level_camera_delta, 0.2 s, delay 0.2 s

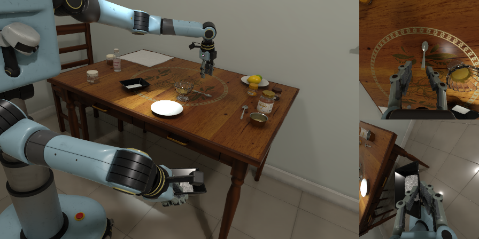R 34 483 454, 43 75 50, 9 52 -85, 4. L 169 444 1242, 9 98 18, -63 19 -75, 36. Camera 559, 4 50 86, 100 -7 0

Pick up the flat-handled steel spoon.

R500530500500500500496 L500531500
